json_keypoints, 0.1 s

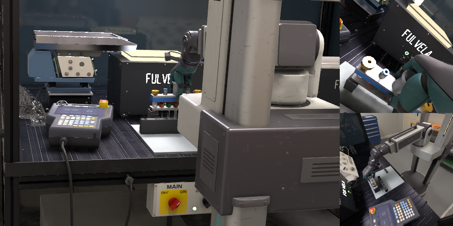R 660 49 115, -1 2 -100, 100 0 -1, 24, tips 15 28 122, 23 66 123, 4 67 122, -8 29 64, -17 31 56. Base. Camera -1124 626 509, 93 -29 -23, -28 -96 6
{"arm": {"points": [660.7, 45.8, 234.9, 637.6, 48.6, 115.1, 681.5, 48.4, 114.7], "thumb": [14.8, 27.6, 121.6], "index": [23.5, 66.4, 123.3], "middle": [4.4, 66.7, 122.3], "ring": [-7.6, 28.7, 64.3], "little": [-16.8, 30.8, 56.5]}, "base": [0.0, 0.0, 0.000]}

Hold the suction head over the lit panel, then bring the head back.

{"arm": {"points": [660.8, 45.4, 232.5, 645.2, 48.2, 112.7, 674.2, 48.1, 112.4], "thumb": [18.8, 60.8, 105.6], "index": [20.7, 46.0, 117.3], "middle": [5.3, 51.5, 116.2], "ring": [-7.8, 28.9, 63.1], "little": [-16.2, 30.8, 57.4]}, "base": [0.0, 0.1, 0.000]}
